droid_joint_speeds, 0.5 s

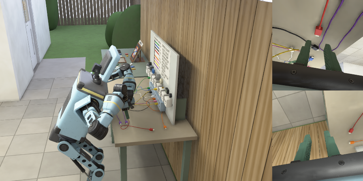R joints 148 84 -72 131 -65 114 -128, 320 -378 254, 21 0 -98, -1 100 0, 30. L joints 141 6 -107 109 -68 100 11, 366 68 83, -3 51 -86, -100 -7 0, 30. Torso joints 376. Base. Camera 145 -1975 1160, 13 90 -41, 99 -15 0

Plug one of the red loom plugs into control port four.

[0.00, 0.00, 0.00, 0.00, 0.00, 0.00, 0.00, 0.73, -0.06, 0.03, -0.06, 0.05, -0.08, -0.05, 0.02, 0.73, 0.000, 0.000, 0.000, 0.000]
